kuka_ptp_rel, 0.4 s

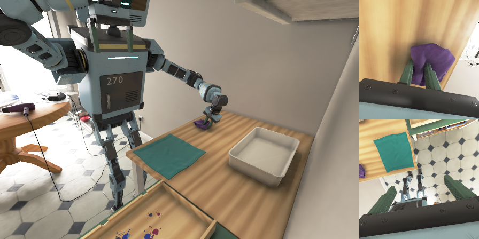R joints 131 38 -75 100 118 -115 71, 391 -183 491, 0 0 -100, 0 -100 0, 110. L joints 67 46 -65 75 74 -100 -68, 440 381 21, -37 3 -93, -93 4 37, 25. Torso joints 484. Base. Camera 968 -487 510, -61 68 -41, 74 67 2

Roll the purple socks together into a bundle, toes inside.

R: PTP_REL {A1 -0.01, A2 -0.08, A3 -0.03, A4 -0.09, A5 -0.04, A6 0.00, A7 -0.03}
L: PTP_REL {A1 -0.08, A2 0.12, A3 0.17, A4 -0.02, A5 0.28, A6 0.00, A7 -0.22}
L: GRIP(0.0)
